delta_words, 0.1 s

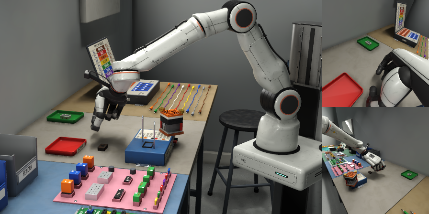R -233 561 1568, -36 93 -5, -12 0 99, 24, tips 23 35 155, 24 98 156, 9 62 104, -14 58 91, -30 56 83. Base. Camera 1434, 0 29 96, 100 -1 0

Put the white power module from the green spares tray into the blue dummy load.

R left 19 up 1 away 36 ccw 10 tipleft 1 open 1t500500500i500500500m500500501r500499502l501499502 B500500500
